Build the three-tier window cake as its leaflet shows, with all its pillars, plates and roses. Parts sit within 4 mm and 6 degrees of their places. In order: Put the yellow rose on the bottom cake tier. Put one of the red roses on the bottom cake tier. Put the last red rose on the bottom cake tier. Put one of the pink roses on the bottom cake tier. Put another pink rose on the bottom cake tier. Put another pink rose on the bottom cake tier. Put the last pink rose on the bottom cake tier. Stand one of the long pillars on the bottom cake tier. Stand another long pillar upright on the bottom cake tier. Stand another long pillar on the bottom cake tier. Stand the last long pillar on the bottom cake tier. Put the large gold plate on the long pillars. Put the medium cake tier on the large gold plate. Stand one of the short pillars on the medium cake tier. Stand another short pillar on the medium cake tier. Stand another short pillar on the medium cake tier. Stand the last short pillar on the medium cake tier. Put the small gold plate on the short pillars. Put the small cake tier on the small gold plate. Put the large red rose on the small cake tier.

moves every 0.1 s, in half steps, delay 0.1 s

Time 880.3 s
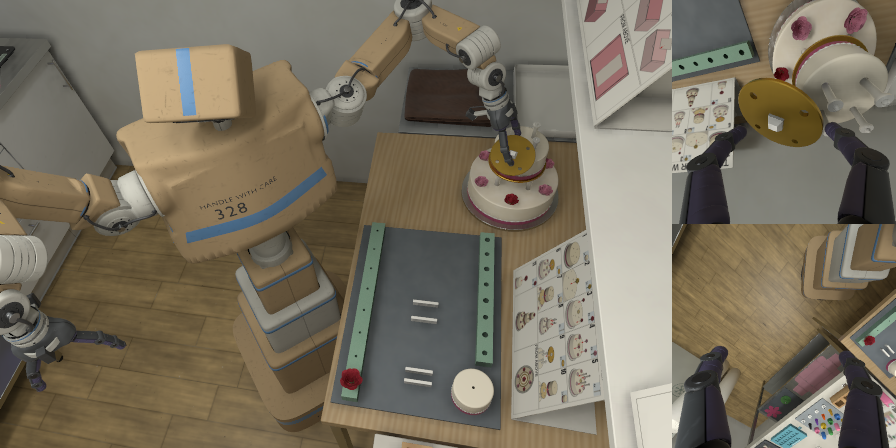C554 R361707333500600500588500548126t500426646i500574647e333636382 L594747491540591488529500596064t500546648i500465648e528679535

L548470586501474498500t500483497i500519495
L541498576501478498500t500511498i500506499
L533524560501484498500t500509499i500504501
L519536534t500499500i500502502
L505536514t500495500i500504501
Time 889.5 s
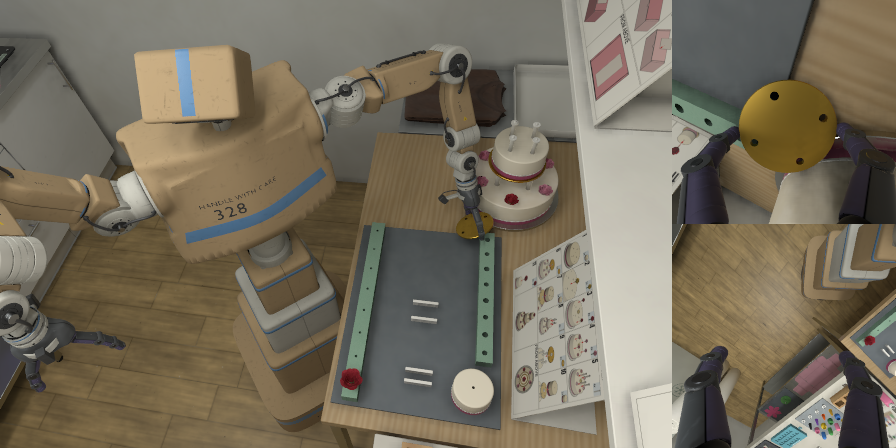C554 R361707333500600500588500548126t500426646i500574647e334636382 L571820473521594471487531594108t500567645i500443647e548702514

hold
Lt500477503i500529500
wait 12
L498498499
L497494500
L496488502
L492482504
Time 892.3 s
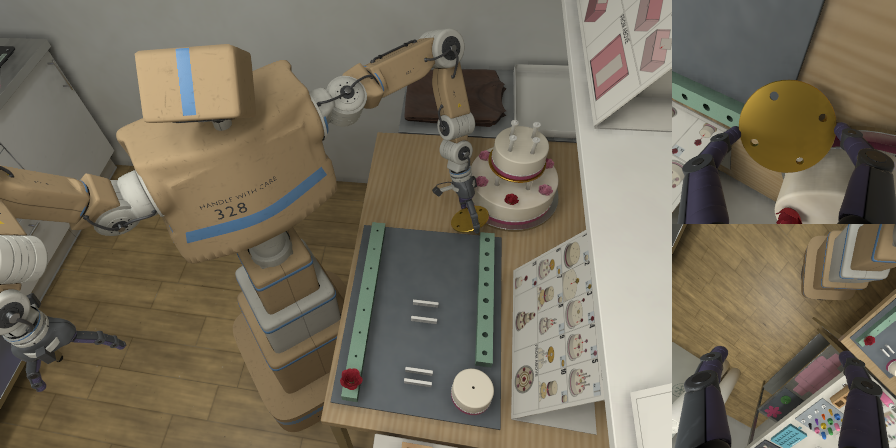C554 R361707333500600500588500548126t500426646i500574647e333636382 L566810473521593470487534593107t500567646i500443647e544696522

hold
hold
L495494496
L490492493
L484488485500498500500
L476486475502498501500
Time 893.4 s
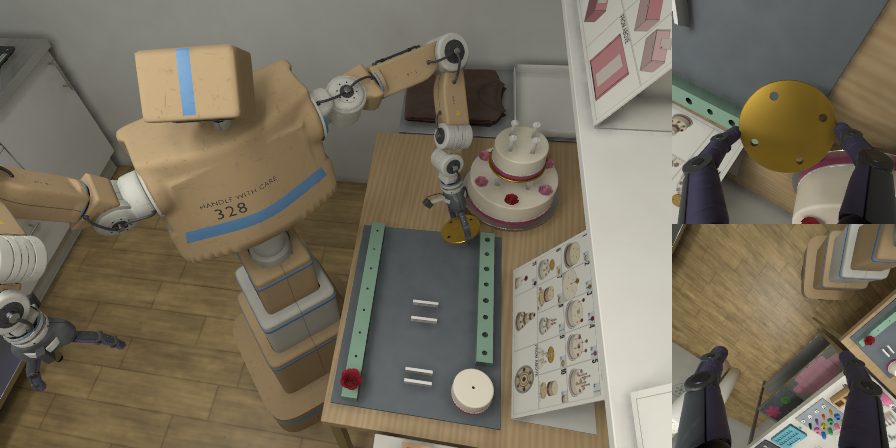C554 R361707333500600500588500548126t500426646i500574647e333636382 L556806458519595476477528593107t500567646i500443647e548700514

L467492440513484510500
L467494440513484510500
L467496438513482510500
L466496439514480508500
L467496438514480508500
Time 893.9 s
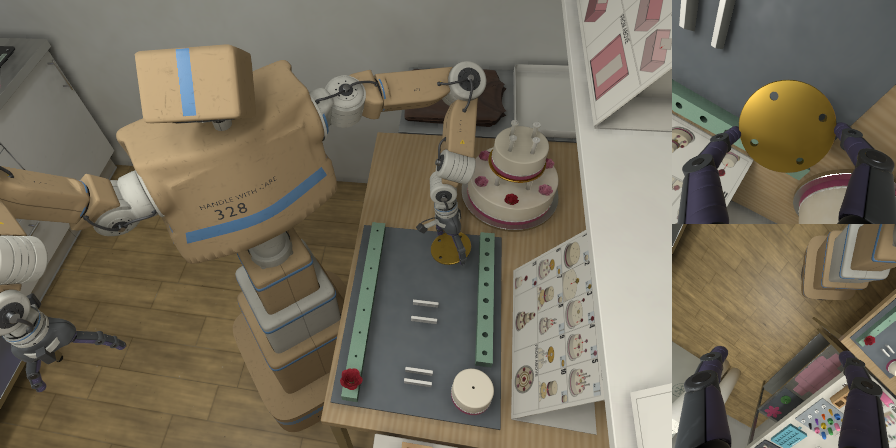C554 R361707333500600500588500548126t500426646i500574647e333636382 L546805440513599492459513590107t500566646i500443647e555707491

L467498438513482510500
L467502440513482510500
L469502439513482510500
L470504440513482510500e482508404
L471506438511484508500
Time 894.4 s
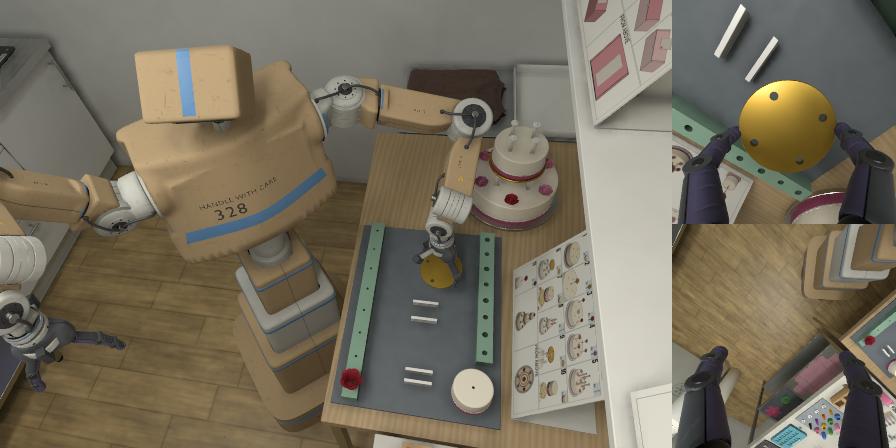C554 R361707333500600500588500548126t500426646i500574647e333636382 L538807423504600505443498582107t500566646i500443647e553711464

L471506438511484506500
L470508440510484507500
L472510441510486507500
L473514440508488506500
L473518440506490505500
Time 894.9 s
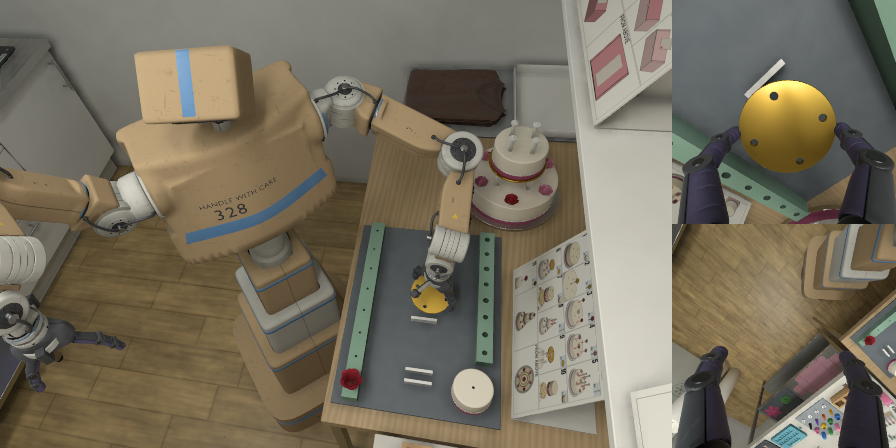C554 R361707333500600500588500548126t500426646i500574647e333636382 L531810408496599514434487574107t500566646i500443647e544715443

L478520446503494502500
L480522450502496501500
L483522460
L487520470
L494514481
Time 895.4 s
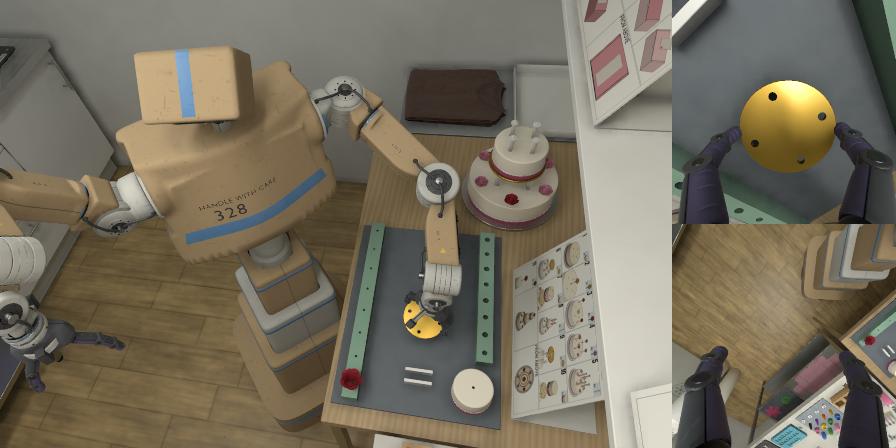C554 R361707332500600500588500548126t500426646i500574647e333636382 L526817395494598517432484571107t500566646i500443647e530719429

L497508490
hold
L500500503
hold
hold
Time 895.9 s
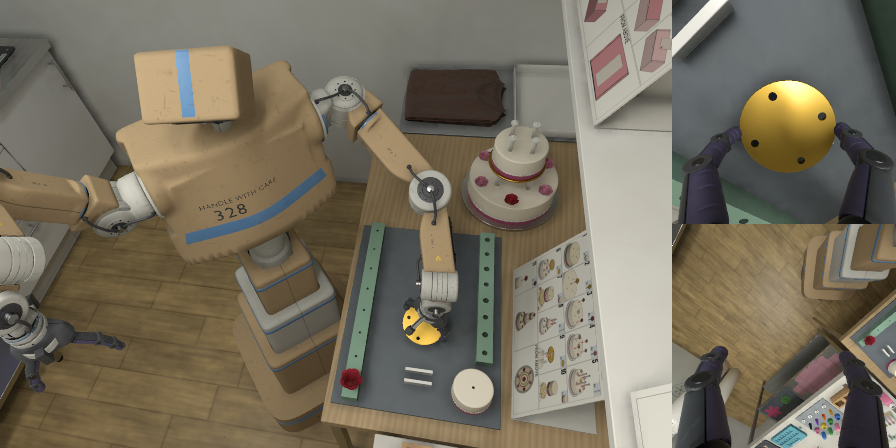C554 R361707333500600500588500548126t500426646i500574647e333636382 L526818393495599515432485571075t500552648i500460647e528720427

L499498504t500481498i500522496
Lt500481497i500519496
Lt500486499i500514498
Lt500503502i500492504
L502506507t500520502i500472504
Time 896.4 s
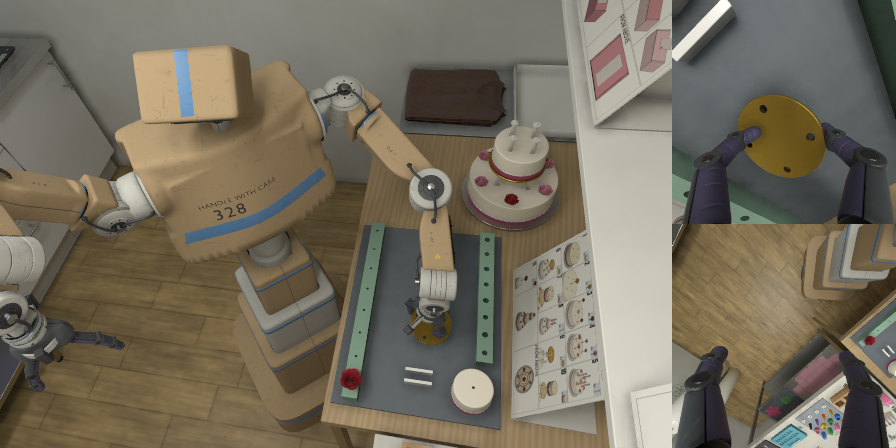C554 R360707333500600500588500548126t500426646i500574647e333636382 L525817393495599515432486572067t500550647i500466646e528720428

Lt500522499i500463501
Lt500517498i500465496
Lt500511497
Li500492498
Li500501500
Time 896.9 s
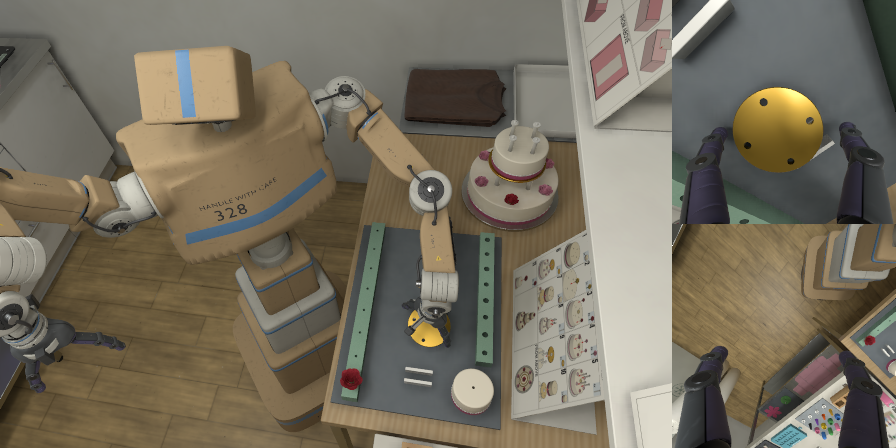C554 R361707332500600500588500548126t500426646i500574647e333636382 L526818394494599516432485571126t500576646i500423646e528720427

Lt500499500
L500498503
hold
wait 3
L500498503
L500500503
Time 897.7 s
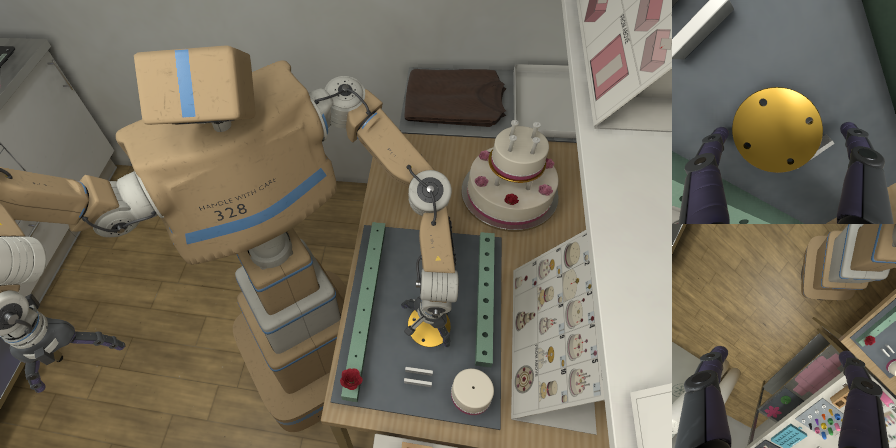C554 R361707332500600500588500548126t500426646i500574647e333636382 L526818393494599516432484571126t500575646i500426646e528720427

hold
hold
L499498504
hold
L499492504
L500482503
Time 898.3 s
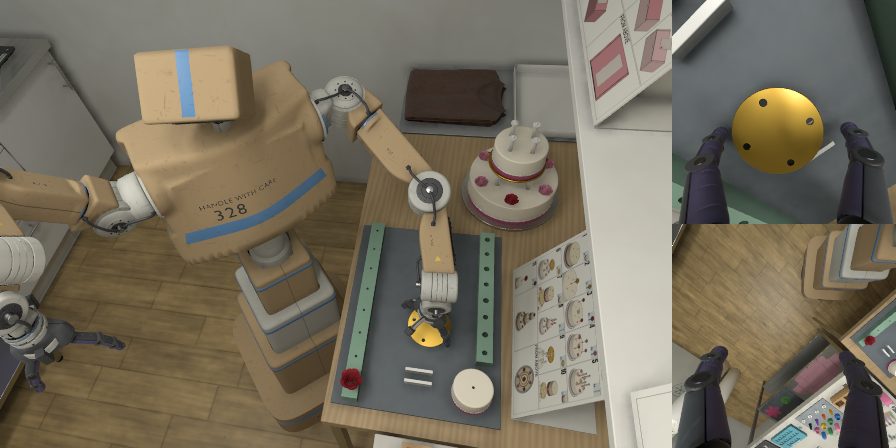C554 R361707332500600500588500548126t500426646i500574647e333636382 L526818393494599516432485571126t500575646i500426646e528720427

L502476504493498502500
L502476507485494506500
L503480510477488510500
L501486508473486512500
L502490507472486514500e552500574
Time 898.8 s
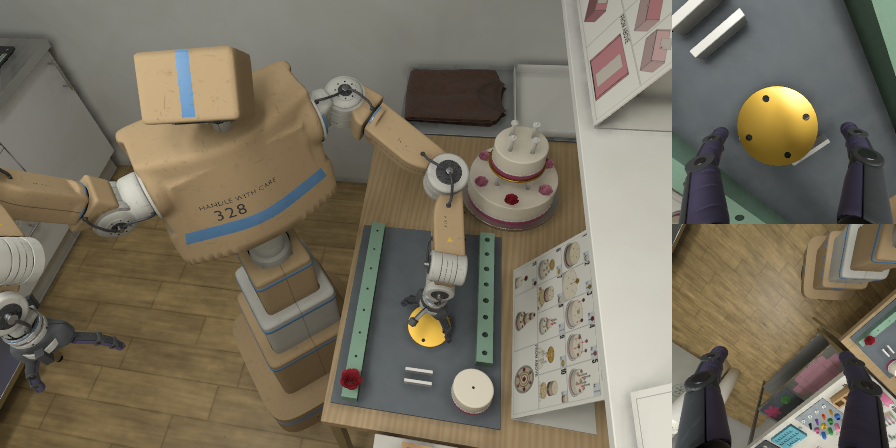C554 R361707333500600500588500548126t500426646i500574647e333636382 L526813394488599500427491568126t500575646i500426646e541719441

L502492507472486514500
L501492506471486516500
L501494506469486514500
L502496507469486514500
L500498507469486514500
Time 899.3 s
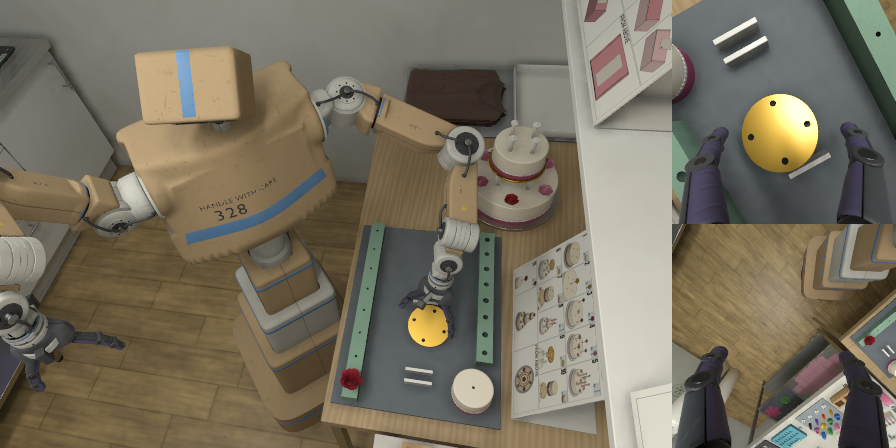C554 R361707333500600500588500548126t500426646i500574647e333636382 L526812394478593472420499559126t500575646i500426646e550720462

L501498506469486514500
L501498506470486513500
L501500506470486513500
L501500506468486513500
L501502506468486513500
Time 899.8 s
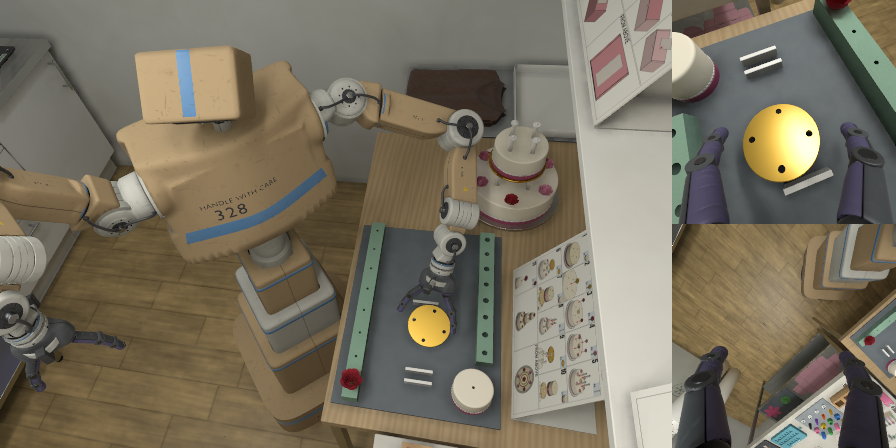C554 R361707333500600500588500548126t500426646i500574647e333636382 L526812394473579445412503548126t500575646i500426646e551724479

L501502506468486513500
L501502506468486513500
L500502507468486513500
L498504506470486513500
L498504503470486513500
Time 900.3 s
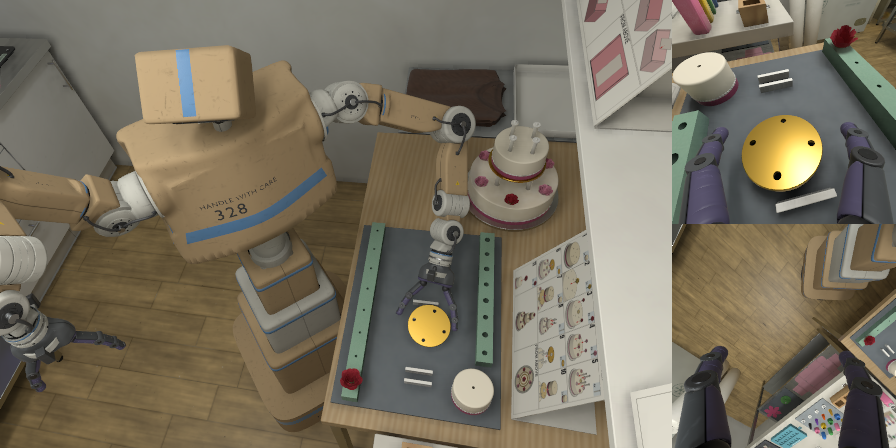C554 R361707333500600500588500548126t500426646i500574647e333636382 L527812395473557422406504535126t500575646i500426646e548731489

L498504503469486512500
L499504504469484512500
L499504504470486513500
L498506503472488511500
L498506503478488509500e465542494
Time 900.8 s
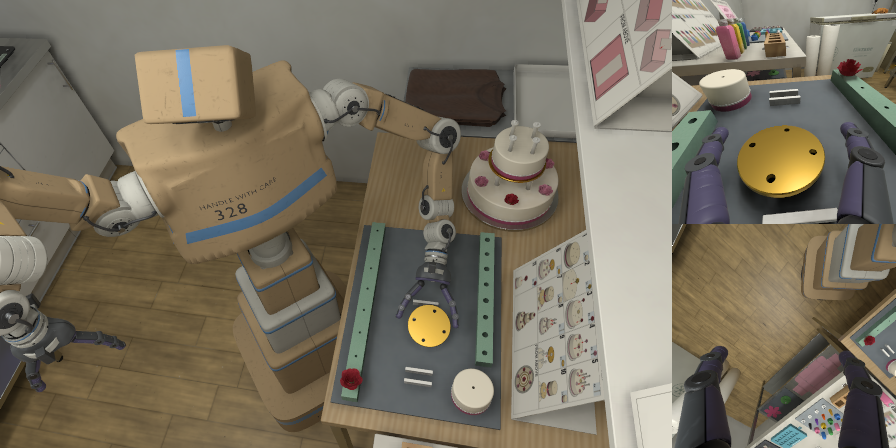C554 R361707333500600500588500548126t500426646i500574647e333636382 L527813395479532408403501523126t500575646i500426646e539743492

L498506503486492505500
L497504500492496501500
hold
L499498502
hold
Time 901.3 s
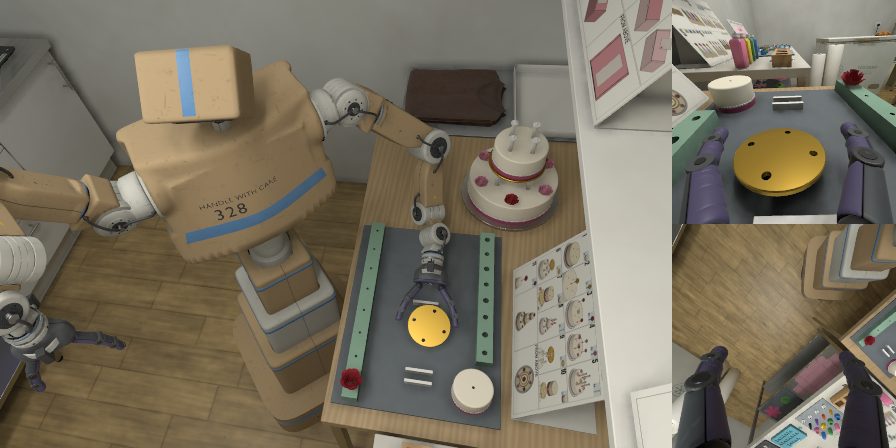C554 R361707333500600500588500548126t500426646i500574647e333636382 L527814395482525405402500519126t500575646i500426646e535747490

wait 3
L500500500
L504506498500502500500
L505510496500504500500
L504514498500504500500
L503516500502504501500
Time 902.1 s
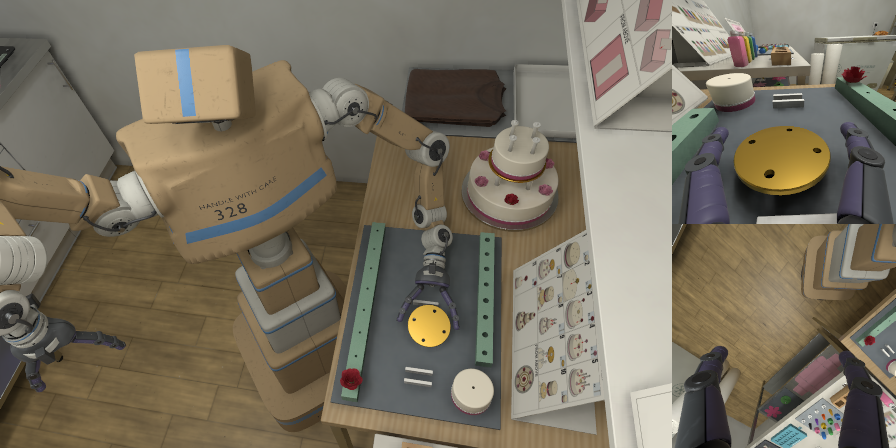C554 R361707333500600500588500548126t500426646i500574647e333636382 L528817394480525405402500521126t500575646i500426646e534749488

L503516502
L502516504
L500516507
L501514506
L500508503
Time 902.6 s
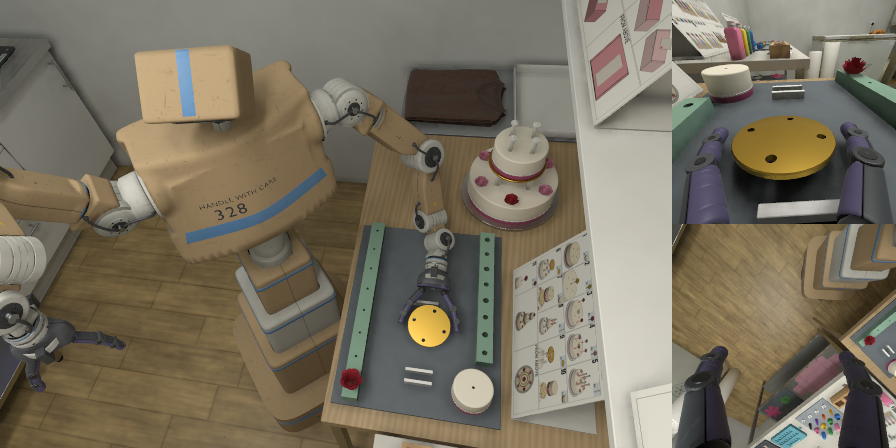C554 R361707333500600500588500548126t500426646i500574647e333636382 L528822395478525406403499522126t500575646i500426646e530753486

L500504503
hold
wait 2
Lt500488500i500512500
hold
Lt500491500i500508500
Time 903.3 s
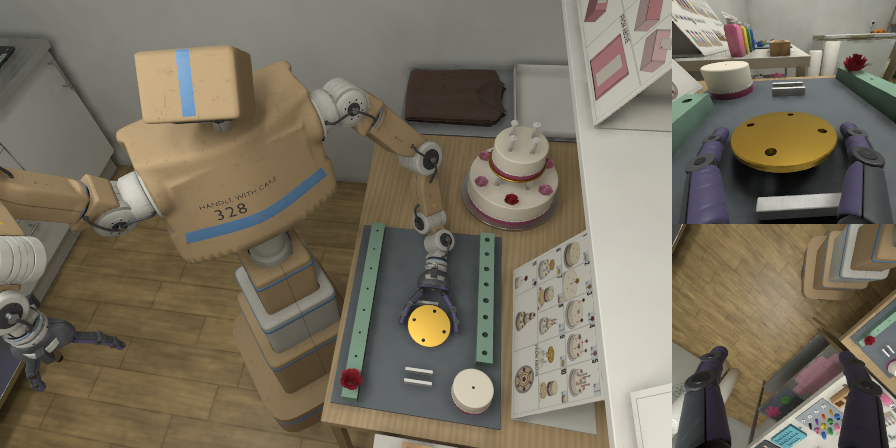C554 R361707333500600500588500548126t500426646i500574647e333636382 L529822395478525406402499522118t500567647i500433647e529753486

Lt500498501i500505502
L499496502t500490503i500517504
Lt500482503i500530503
Lt500481502i500529502
L499498502498500499500t500479501i500529500
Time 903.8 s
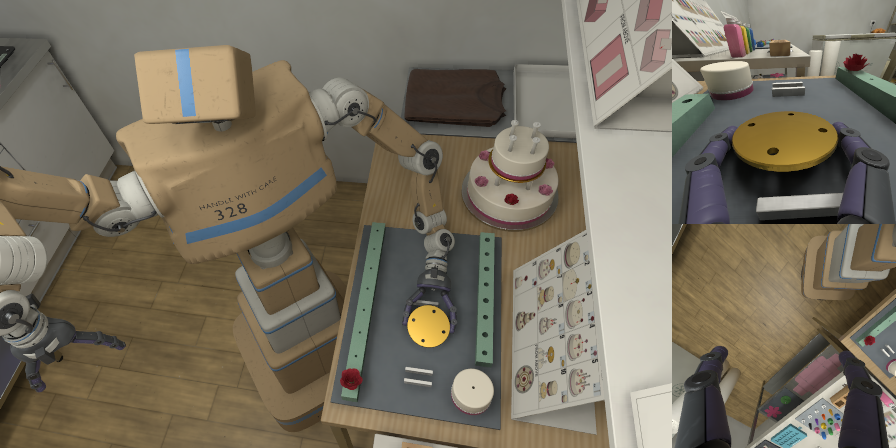C554 R361707333500600500588500548126t500426646i500574647e333636382 L529822395478525406402499522108t500564647i500439648e530753486

Lt500479501
hold
Li500530501
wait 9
L500494500
L500492500
